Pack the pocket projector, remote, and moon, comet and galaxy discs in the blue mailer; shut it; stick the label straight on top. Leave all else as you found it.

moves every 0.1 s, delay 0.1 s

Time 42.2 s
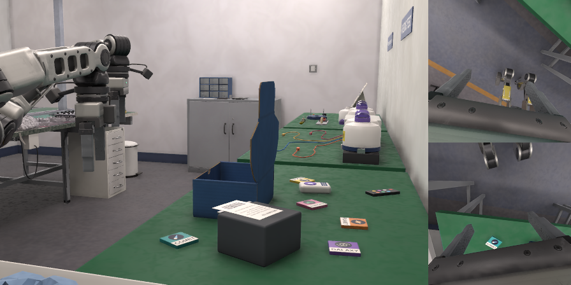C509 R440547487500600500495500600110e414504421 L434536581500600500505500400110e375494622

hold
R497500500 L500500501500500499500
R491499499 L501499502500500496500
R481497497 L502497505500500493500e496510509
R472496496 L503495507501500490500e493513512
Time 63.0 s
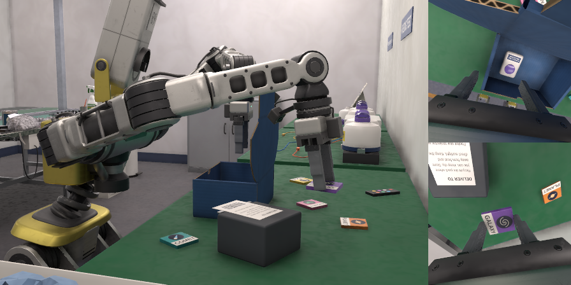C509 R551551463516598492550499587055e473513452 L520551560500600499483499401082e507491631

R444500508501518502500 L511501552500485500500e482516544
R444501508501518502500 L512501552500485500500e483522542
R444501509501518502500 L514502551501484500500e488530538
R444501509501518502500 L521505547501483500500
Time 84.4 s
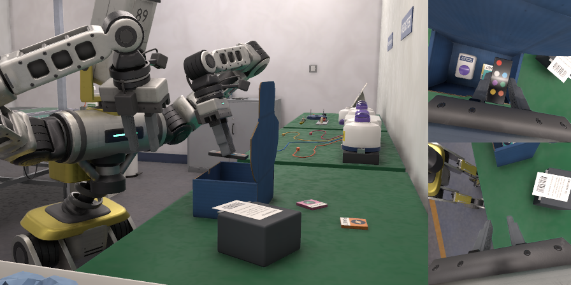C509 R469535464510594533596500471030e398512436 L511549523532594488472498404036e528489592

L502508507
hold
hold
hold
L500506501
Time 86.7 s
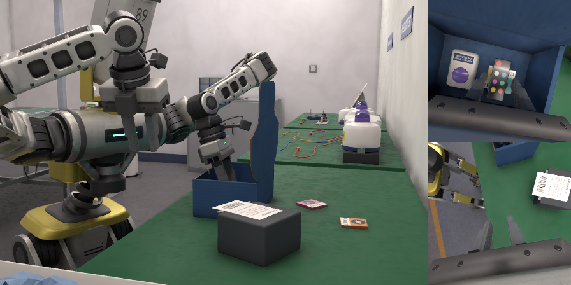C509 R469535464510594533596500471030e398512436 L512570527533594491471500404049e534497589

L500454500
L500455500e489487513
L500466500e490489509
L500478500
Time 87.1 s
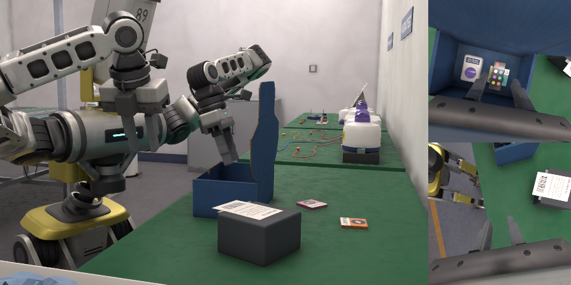C509 R469535464510594533596500471030e398512436 L512551527533594490471500404049e530492595

L500490500
hold
hold
hold
B498500504
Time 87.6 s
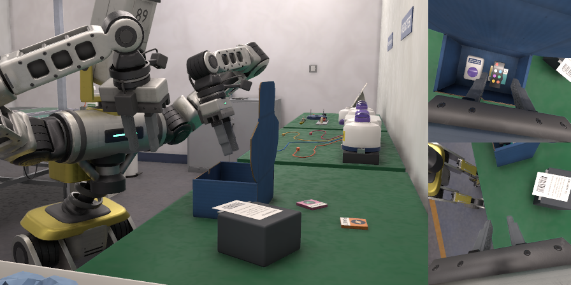C509 R469535464510594533596500471030e398512436 L512547527533594490471500404049e529490596

B492500516
B483500532
R500500502 B475499547
L500499502 B469498559
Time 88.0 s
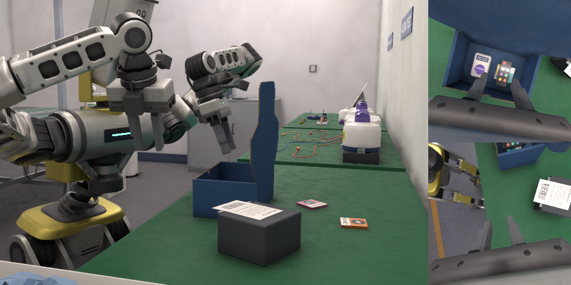C509 R471535470508594533597500478030e401512437 L511547536533594493477500403049e524490603

R501500501 B465498567
B463498570
B464498568
B468498561
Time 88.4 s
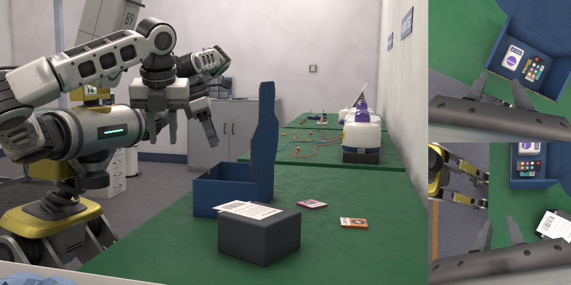C509 R476535490501594534600500497030e413512443 L501547562534594499497500400049e502490629

L500500499500499500500 B474498551
R500500499 B482499537
L500500499500500500500 B490500520
R500500498 L501501499
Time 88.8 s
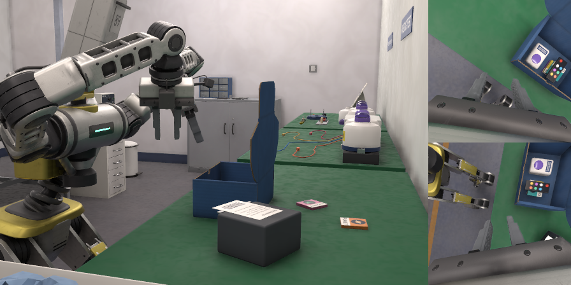C509 R476535504496594534599500511030e421512450 L491547579534594504511500401049e480490647

hold
hold
hold
hold
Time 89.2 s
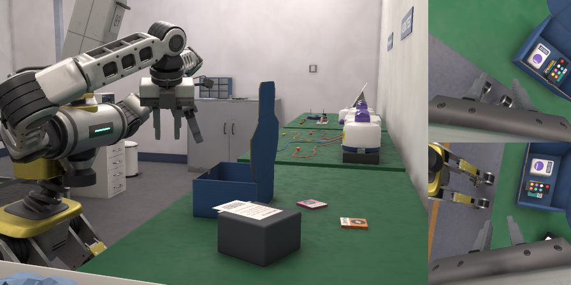C509 R476535504496594534599500511030e421512450 L491547579534594504511500401049e479490648

R506499496501502500496 L504499500499498501477
R513498492502504500500 L509497499498495503500
R524497485504506500500 L517494499496491505500
R534496479506509499500 L522492498494487507500
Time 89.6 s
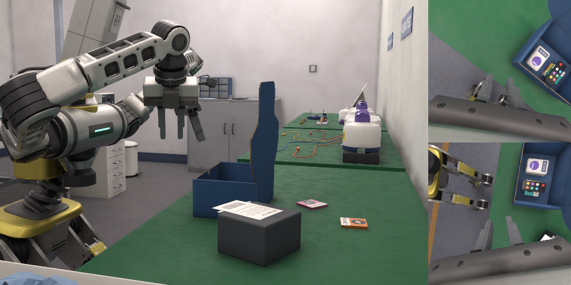C509 R479534501498593536600500507026e422512450 L493546578531595503516498401026e480491649

R541496475508511499500 L526491497493485509500
R544495474508512499500 L527490497493484509500
R546496474508513499500 L527490498492484509500
R547497476509513499500e524498516 L526490498492484509500e504503498
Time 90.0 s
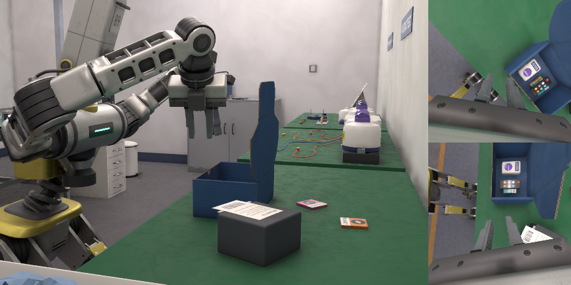C509 R497532491505589546600499491026e429514453 L504542577518598499538492408026e482494649

R547500482509512499500 L526490497493485509500
R544502488507511499500 L526490496493485508500
R534504495505508500500 L526491496492484509500
R522504499504505500500 L526490497492484509500
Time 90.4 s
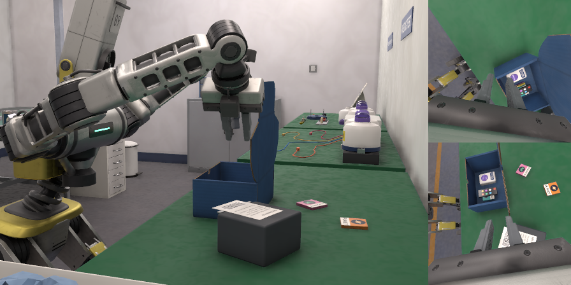C509 R516532484514582555597501475026e440514461 L516538576506599491559489420026e484496647

R511502501 L525489497493484509500
L525489496493484509500
L526490496493484508500
L527490496493484508500
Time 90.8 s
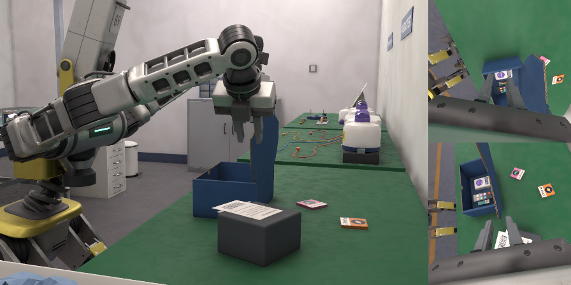C509 R520533484515581557596502472026e445514465 L527534575496598480578491438026e488498643

L527489496492485509500
L528489496492485509500
L528489496493485508500
L526490496494486508500
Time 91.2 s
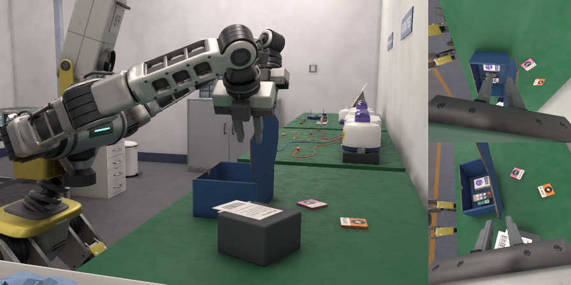C509 R520533484515581557596501472026e445514465 L538529573489594467591496458026e491500636

L520492497495489506500
L514495498497493503500
L506497499499496501500
hold
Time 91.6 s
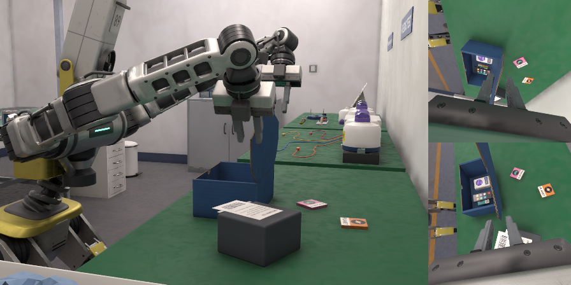C509 R520533484515581557596501472026e445514465 L546526572487591460596501471026e494502627

hold
hold
R500505503500501499500 L500506497499501499500
R501511507499502498500 L499512494499502499500
R502517510 L497518492e500502507
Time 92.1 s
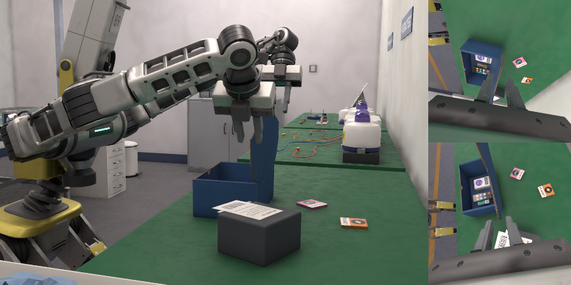C509 R520534485516581557596501472026e444515464 L546527572488591460596500472026e494502628

R503519513500500499495 L497521490500501499495
R504517512 L498520491
R503513509500500500495 L498515493500500500495
L499508497
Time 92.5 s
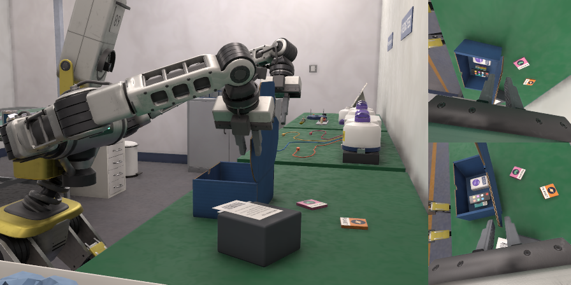C509 R521541489518581556596499471021e442518461 L545535568488591460595499470021e495504630

R500502502500500500495 L500503499500500500495
R500500500 L500500500
R500500500500500500497 L499500500500500500497
hold
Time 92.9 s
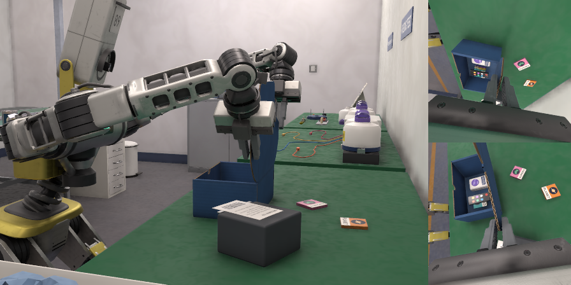C509 R521543491518581556596499471011e442519461 L545537567488591460595500470011e495505631

R500500500500500500497 L500499500500500500497
hold
hold
L500500500
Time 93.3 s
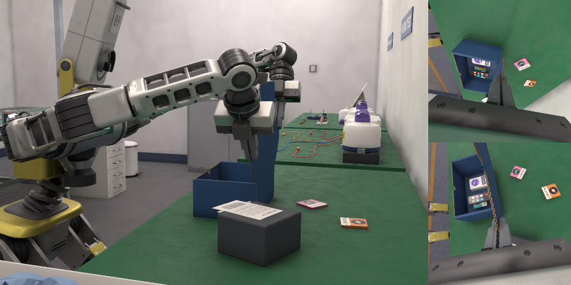C509 R521543491518581556596499471002e442519461 L545537567488591460595500470002e495505631

hold
L500500500500500500505
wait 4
R499500500500504500500 L498500501500496499500
R496500501500508500500 L496500501500492499500
R493500503500513499500 L494500501499487499500
R492500504500517499500 L493500501500483500500
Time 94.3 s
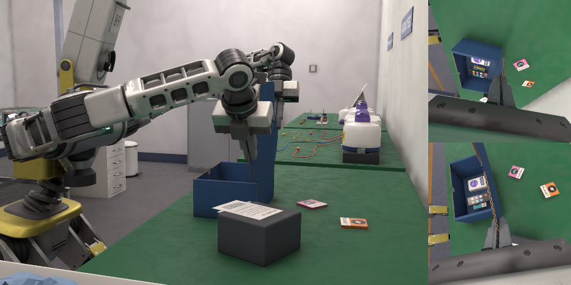C509 R520543491521581555594499465002e440519459 L544537567491591459597499476002e494504634

R491500505500519500500 L491500501499481500500
R491500506501519500500 L491500501499481500500
R491500506501519500500 L491500500500481500500
R492500506500519500500 L491500499499480500500
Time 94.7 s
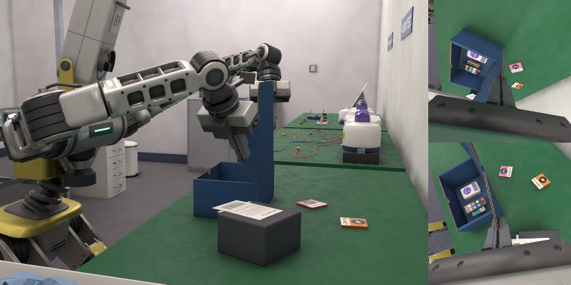C509 R517543493536581547582498442002e430519452 L540537568503590457600498502002e490501642

R493500507500519500500e484491495 L491500498499480500500e488488509
R493500508500520500500e486489497 L491500498500480500500
R494500508500520500500e489489499 L491500497500480500500
R494500509500519500500 L492500497499481500500
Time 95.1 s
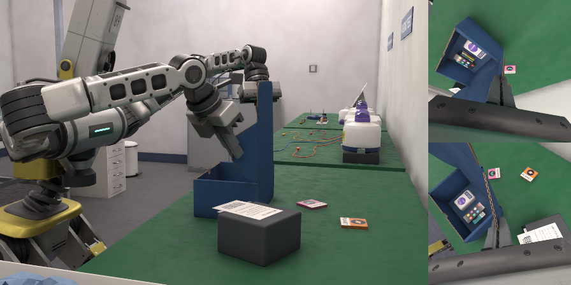C509 R514543496548580536562498421002e422516449 L537537567515590459595498530002e485497647

R494501509500519499500 L492500496499481499500
R495501509500519499500 L492500496499481499500
R496501510501519499500 L492501496499481499500
R497501510501519499500 L492501495499481499500e495492495
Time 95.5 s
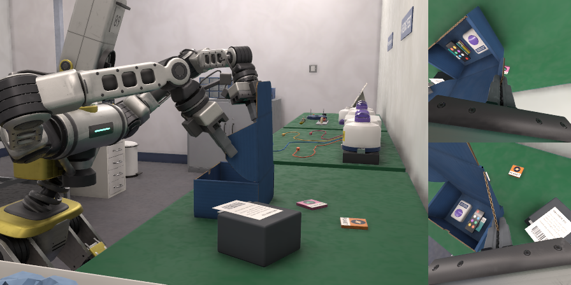C509 R511543499558579521537497407002e420512449 L533537566527589464583497556002e481492647

R497501510500519499500 L492501494499480499500e496492493
R497501510500519499500 L493501494498480499500e498493492
R498502511501519498500 L493501494498481499500e499494491
R498502511501519498500 L493501494498481498500
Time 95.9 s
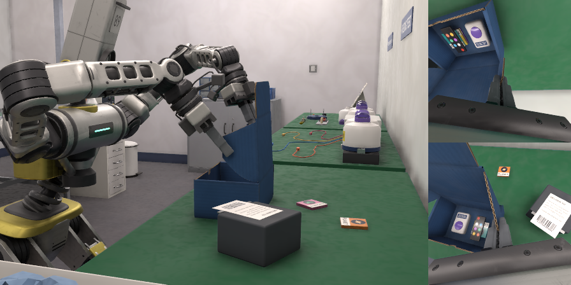C509 R510544504564577504510497401002e422506453 L530538563538588472563497577002e479488645

R499502511501519497500 L494501493498481498500
R499502510501519497500 L494501493497481498500e499494487
R500503510501518496500 L494502493497481497500e500496487
R500504510500518495500 L494503493496482496500
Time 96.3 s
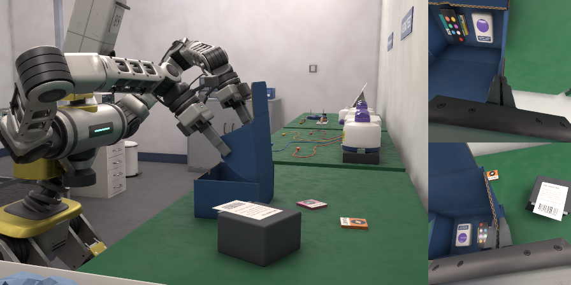C509 R509544508566574487481499402002e428500460 L527538561548586481539499592002e477484639

R499505509500517493500e516488522 L492504494495484494500e496492488
R498507508499515490500 L491506496494486491500e498495492
R496509506497509487500 L490509499494491487500e496496497
R493512503495503485500 L489511502494496484500e498499502
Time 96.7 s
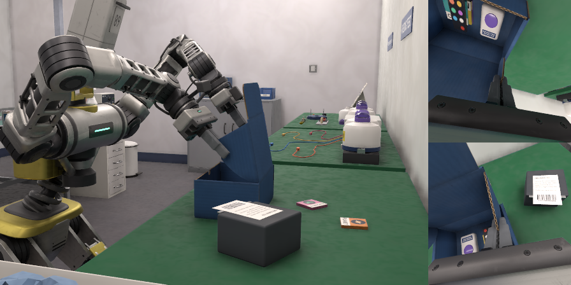C509 R509546512569566471458503409002e434495468 L524540558559580488516503599002e476482634

R492513501494498484500 L489513505495501483500e502503506
R493513499492495485500 L491513506497505483500e504504506
R494513497491493486500 L493514507499507483500e509510507
R495512496490492488500 L494513507500508484500e512513505
